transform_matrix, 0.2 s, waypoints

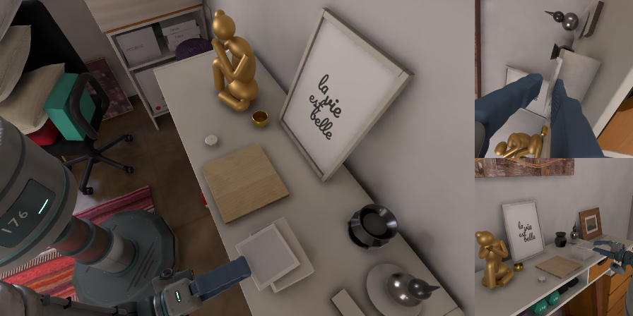R 680 72 72, 70 72 0, -1 0 -100, 20. Camera 726 3 604, -24 48 -84, 93 36 -7
matrix: 0.716 -0.005 0.699 0.680 -0.699 0.000 0.716 0.072 -0.003 -1.000 -0.004 0.072; gripper: 0.020

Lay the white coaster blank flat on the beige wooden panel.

matrix: 0.716 -0.012 0.698 0.688 -0.698 0.001 0.716 0.081 -0.009 -1.000 -0.008 0.065
